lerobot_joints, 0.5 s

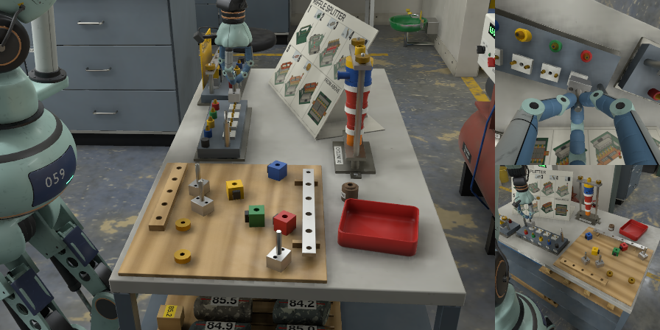R joints -55 39 90 -8 49 -35, 296 452 123, -2 -2 -100, -10 100 -2, 5, tips 0 -10 146, 10 5 145, -9 5 145. Torso joints 270. Base. Camera 861 -841 634, -34 81 -48, 93 37 -3
{"j1.pos": -55.0, "j2.pos": 38.5, "j3.pos": 89.8, "j4.pos": -8.3, "j5.pos": 48.9, "j6.pos": -35.2, "grip.pos": 3, "thumb_x.pos": 0.0, "thumb_y.pos": -9.9, "thumb_z.pos": 145.5, "index_x.pos": 9.8, "index_y.pos": 5.3, "index_z.pos": 145.4, "middle_x.pos": -8.8, "middle_y.pos": 4.7, "middle_z.pos": 145.4, "t1.pos": 270.1, "forward.pos": 0.0, "left.pos": 0.0, "turn_left.pos": 0.0}

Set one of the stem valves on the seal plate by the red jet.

{"j1.pos": -55.1, "j2.pos": 39.3, "j3.pos": 89.6, "j4.pos": -9.3, "j5.pos": 48.9, "j6.pos": -33.6, "grip.pos": 0, "thumb_x.pos": 0.0, "thumb_y.pos": -1.6, "thumb_z.pos": 141.2, "index_x.pos": -1.9, "index_y.pos": -0.5, "index_z.pos": 138.8, "middle_x.pos": 1.3, "middle_y.pos": -2.2, "middle_z.pos": 139.4, "t1.pos": 270.1, "forward.pos": -0.1, "left.pos": 0.0, "turn_left.pos": 0.0}
